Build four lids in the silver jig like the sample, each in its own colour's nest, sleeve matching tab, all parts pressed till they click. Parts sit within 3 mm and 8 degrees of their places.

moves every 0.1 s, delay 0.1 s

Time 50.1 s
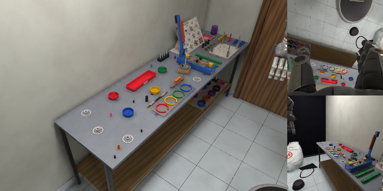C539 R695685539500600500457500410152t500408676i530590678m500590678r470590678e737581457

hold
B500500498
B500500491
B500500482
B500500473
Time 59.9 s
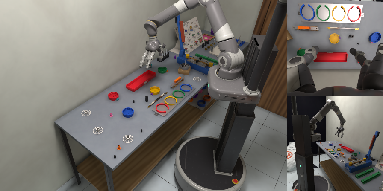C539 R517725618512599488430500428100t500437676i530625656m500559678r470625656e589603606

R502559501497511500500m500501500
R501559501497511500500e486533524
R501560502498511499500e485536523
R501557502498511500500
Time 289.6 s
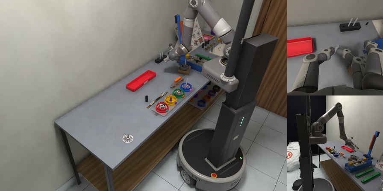C539 R548753686454571554573495568003t500487675i530596676m500513677r470598676e587608631

R506499483500469501500e527499528
R506500483499470501500e526500525
R506500483499470500500e523501522
R506500484500469500500e519502518
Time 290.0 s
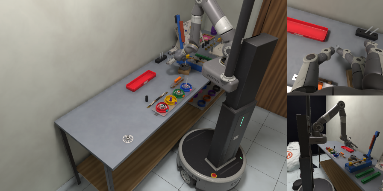C539 R550753677435571528534495594003t500487675i530596676m500513677r470598676e597607641

R506500484500469500500e514505516
R506500484500469500500e508506512
R506500484500468500500e502508510
R505501484500468500500e498509508
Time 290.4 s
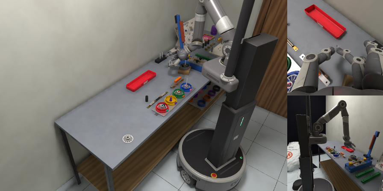C539 R553753668429570495488495599003t500487675i530596676m500513677r470598676e601610646

R504501484500469500500e494510506
R504501483500469500500e490511504
R503500483500469500500
R502500483500469500500
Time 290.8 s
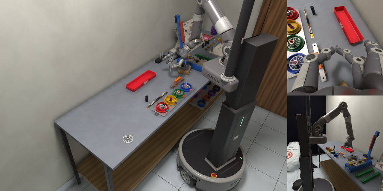C539 R555753660437570467449495586003t500487675i530596676m500513677r470598676e598613647

R502501482500469499500
R501500482500469499500
R501500481500468500500
R501500481500470500500
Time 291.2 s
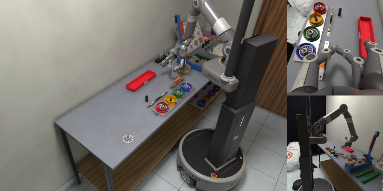C539 R556753650464571439412495547003t500487675i530596676m500513677r470598676e589618646

R501501482500472500500
R502500475500478500500
R506500463500488500500
R510500451500495500500
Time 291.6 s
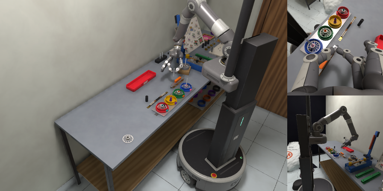C539 R558753642487571430401495513003t500487675i530596676m500513677r470598676e583620641

R513501444500498500500
R513505445
R511510450
R508514463
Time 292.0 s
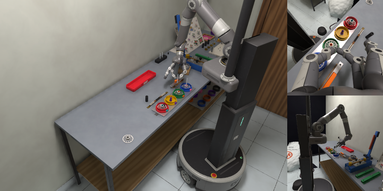C539 R564755616491571430400495508003t500487675i530596676m500513677r470598676e581614631

R505518481
R502516494
R500508499
hold
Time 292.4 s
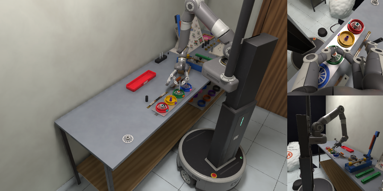C539 R566762608491571430400495508003t500487675i530596676m500513677r470598676e578618632

hold
hold
hold
hold
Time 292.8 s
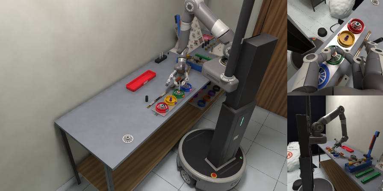C539 R566762608491571430400495508003t500487675i530596676m500513677r470598676e578618632

hold
R501503501499500502500
R501506502499500503500
R501506502
R500505501500500501500
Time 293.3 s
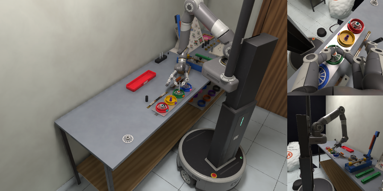C539 R566764608489570429401493508003t500487675i530596676m500513677r470598676e578620634

R500506499
R501506500
R500503500
hold
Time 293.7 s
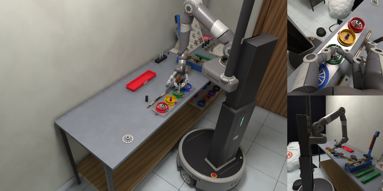C539 R566766608489570429401492508003t500487675i530596676m500513677r470598676e577622636

hold
R500500500
Rt500506498i500499500m500489496r500499500
R500502500t500502500m500496499r500499500
R500503500t500499500i500501500m500501500r500501500
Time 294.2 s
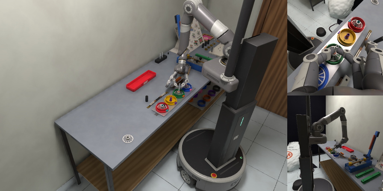C539 R566766608489570429401492508003t500487675i530595676m500513677r470597676e577622636

R500503500t500498500i500501500m500502500r500501500
Rt500497499m500503499
Rm500503500
Rm500502500
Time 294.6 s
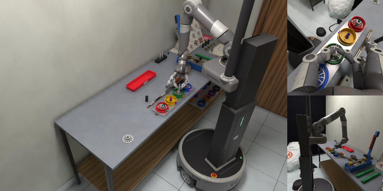C539 R566767608489570429401492508008t500485675i530596676m500516677r470598676e576623636

Rt500497500i500512494m500501500r500511494
R500498500501500500500t500497501i500520488r500515491
R500491499509500500500t500497501i500520487m500500501r500515491
R500484497518500499500i500512491r500512491
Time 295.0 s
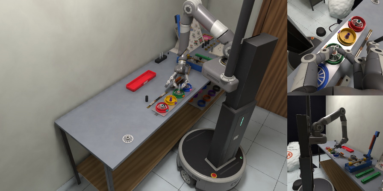C539 R566767608488571431401492508012t500482675i530610669m500517677r470608670e577619632

R500479495524499498500t500498500i500509492r500510492
R499477495527499498500i500508493r500509492
R499478496526499499500t500499500r500511490
R500481496523499499500
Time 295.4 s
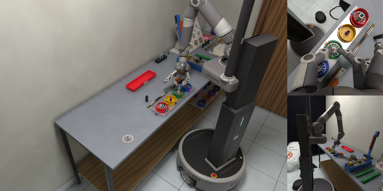C539 R565758607490591461401491504014t500480676i530622659m500518678r470617664e585598607

R500488498515499499500r500509492
Rm500501500r500505496
Rr500505496
hold
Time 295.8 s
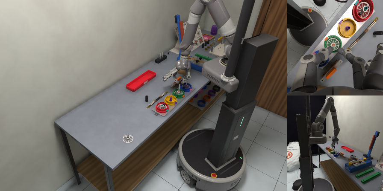C539 R565754607491597477400491502015t500480676i530624657m500518678r470623658e590593599

Rr500501499
Rr500501499
Rt500504500m500494499
hold
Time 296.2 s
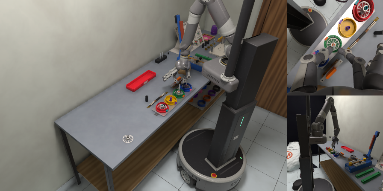C539 R565754607491597477400491502015t500480676i530624657m500518678r470623658e590593599

R500501500t500505500m500494500
Rt500505500m500496500
Rt500504500m500496500
Rt500504500m500495500
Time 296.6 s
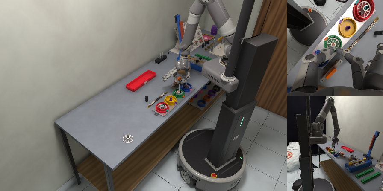C539 R565754607491597477400491502003t500485676i530624657m500512678r470623658e589593599

R500501500t500505500m500495500
R500504500t500502500m500499500
R501507500t500507497i500498501m500490495r500500499
R501509499t500508497i500493506m500488495r500494505
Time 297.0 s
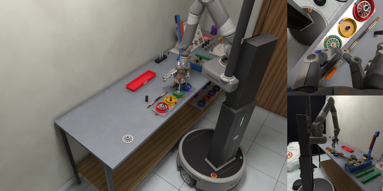C539 R565756607491597477400491502000t500488676i530624657m500509678r470623658e588594600

R501509499t500505498m500492497r500496504
R501508499i500496504
Ri500497503r500503497
Ri500498501
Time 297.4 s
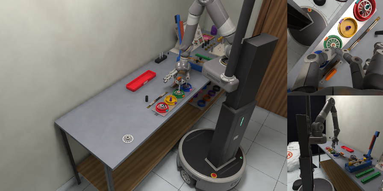C539 R566756607491597477400491502000t500490675i530618663m500509677r470618663e588594601

Ri500500499r500500499
R500509500i500503498r500499501
R500513500
R500515500
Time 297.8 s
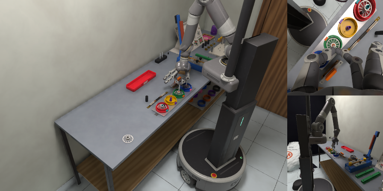C539 R565757607490597477400491502000t500490675i530614666m500509677r470618662e588595601

hold
hold
hold
R500508499t500501500i500501499m500493499
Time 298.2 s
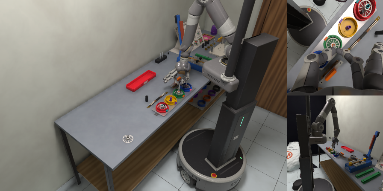C539 R565757607490597477401490502000t500491674i530619662m500511677r470618663e587595602

R500503499t500501500i500501500m500498500
R500497499t500499500m500502500
R500491500t500498500i500501500m500503500
R498485502t500496500m500505500
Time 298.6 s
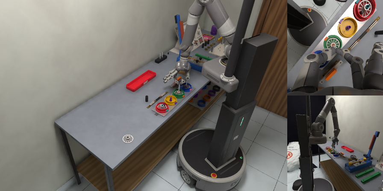C539 R565755607491597477400491502000t500490674i530618662m500512677r470618663e589593599

R496483504t500487501i500503498m500511501r500503497
R495483504t500487501i500504497r500505496
R495485504t500489501i500506495r500506495
R497491502t500493501
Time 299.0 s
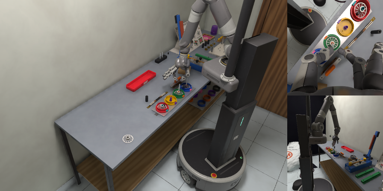C539 R564748608491597477400491502019t500479675i530621660m500521678r470621660e595589596

Ri500503497r500502498
hold
Rr500502498
Rt500501500i500494505m500499500r500499501
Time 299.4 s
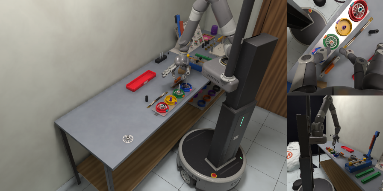C539 R563747609491597477400491502025t500475676i530624657m500523678r470622659e595589595

Ri500482513r500491507
Ri500482513r500487510
Ri500482512r500485510
Ri500481510r500481512
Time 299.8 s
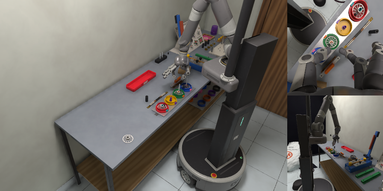C539 R563747609491597477400491502023t500476676i530609669m500522678r470613667e595589595

Ri500480510r500481511
Rt500499500i500480509r500480510
Ri500479507r500480508
Ri500479506r500479507
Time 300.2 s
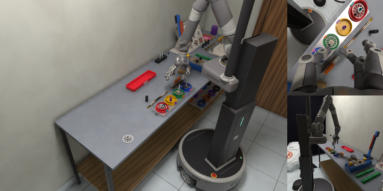C539 R563747609491597477400491502023t500476676i530586680m500522678r470591679e595589595

Ri500484504r500479506
Ri500487502r500479505
Ri500491501r500479504
Ri500493500r500478502
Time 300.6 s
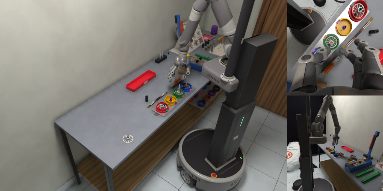C539 R563747609491597477400491502024t500475676i530566685m500522678r470566687e595589595

R500500502500501500500i500493500r500478501
R498501511500507500500i500494499r500478500
R496502522498514500500i500494499r500479499
R495502533497520500500i500494499r500479497
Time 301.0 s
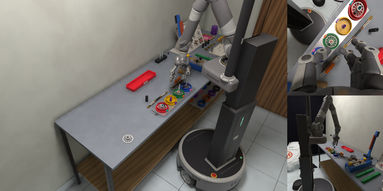C539 R562747612489597478401491510024t500475676i530558685m500522678r470540688e594590598

R493502541496525500500i500493499r500479496
R492503544496528501500i500493499r500479495
R492503545497529502500i500493498r500480494
R493503546497529502500i500494498r500480493
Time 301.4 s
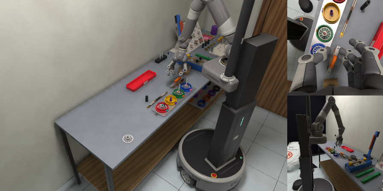C539 R559748630480595478412493548024t500475676i530550683m500522678r470515684e591594607

R493503546497529502500i500494498r500482492
R492503546497529503500i500494498r500487493
R492503544497529504500i500494498r500491494
R492502544498529504500i500494497r500494495
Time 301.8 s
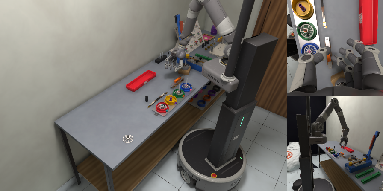C539 R555749651468593484442494581024t500475676i530542681m500522678r470495675e589598617

R492502545499529504500i500495498r500495495
R492503544499529504500r500495495
R492503543500529504500r500496495
R491503543500529504500r500496495
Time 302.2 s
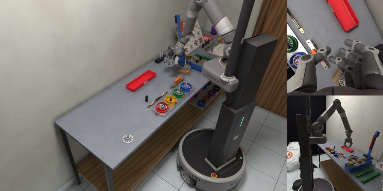C539 R551751671459591499484494599024t500475676i530537679m500522678r470488669e589602625

R491503543501529504500r500496495
R491503544501529504500r500496495e493510507
R491503543502529504500r500497494
R490503543503529504500r500497495
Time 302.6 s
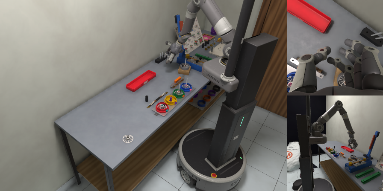C539 R547752691457589518529495595024t500475676i530537679m500522678r470484663e587607629

R490502543503529504500r500497495
R491502543503529504500r500497494e492513508
R491503543503529503500r500497494e492514509
R493503544504529502500r500498494e486518505
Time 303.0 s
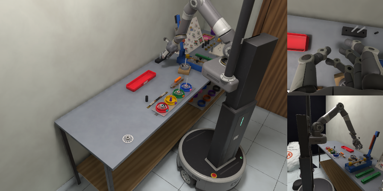C539 R543754711465585539568495573024t500475676i530537679m500522678r470480656e584613634

R494503544504529502500r500498494
R495503542504528502500r500498494
R497503540505526502500r500498494
R499502532504521501500r500498494
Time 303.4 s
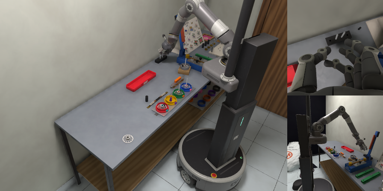C539 R541755732482582554593496536024t500475676i530537679m500522678r470477648e575624635

R501501523503515501500r500499494
R501500512502507500500r500499494
R500500503502502500500r500499494
R499500499501500500500r500499494
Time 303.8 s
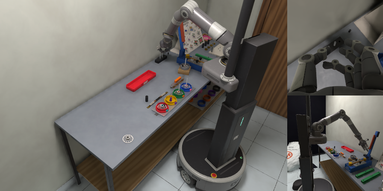C539 R542756740492580559598496518024t500475676i530537679m500522678r470475641e571629635

Rr500500494
Rr500500494
Rr500500494
Rr500500494
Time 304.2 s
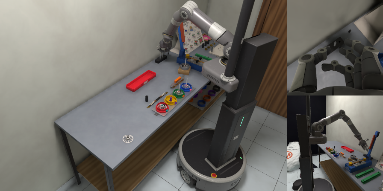C539 R542756740492580560598496518024t500475676i530537679m500522678r470475633e571629634

Rr500500494
Rr500500495
hold
R501500501
R504500507
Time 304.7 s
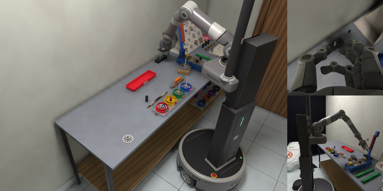C539 R542756740492580560598496518024t500475676i530537679m500522678r470475626e571629635

R508501514500501500500
R510502519
R510502519500501500500
R510503519
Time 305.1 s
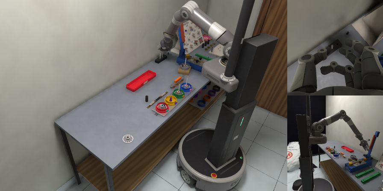C539 R545756747493580560598496517024t500475676i530537679m500522678r470475626e574631641

R510504519500501500500
R510506519500501500500
R510507519500501500500
R509510518
